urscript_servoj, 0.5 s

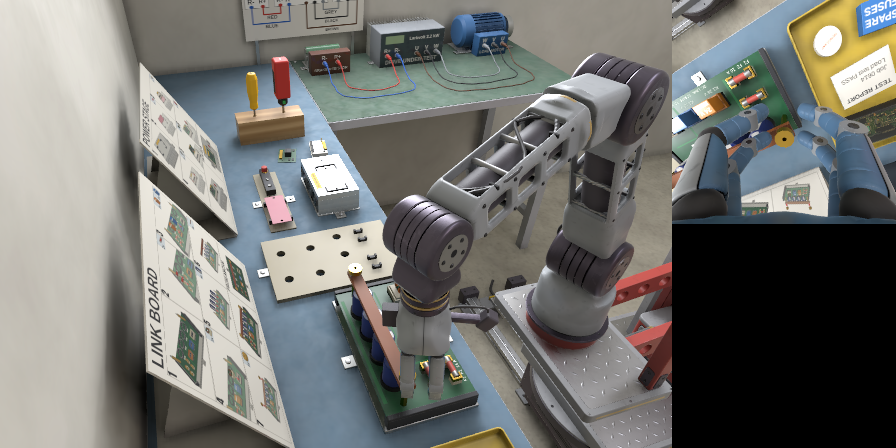R joints -22 17 88 3 78 -43, 795 211 103, -7 3 -100, 43 90 0, 31, tips 19 -24 147, 18 23 147, -18 24 147, -18 -23 146. Torso joints 148. Base. Camera 1037 591 715, -23 -75 -62, -96 29 0
servoj([-0.3883, 0.3005, 1.5311, 0.0539, 1.3637, -0.7533])
rq_move(192)
set_thumb([0.019, -0.024, 0.147])
set_index([0.018, 0.023, 0.147])
set_middle([-0.018, 0.024, 0.147])
set_ring([-0.018, -0.023, 0.146])
set_torso([0.148])
set_base([0.000, 0.000, 0.0000])

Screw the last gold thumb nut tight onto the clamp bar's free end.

servoj([-0.3902, 0.3002, 1.5324, -0.0244, 1.3795, -1.8812])
set_base([0.000, 0.000, -0.0001])
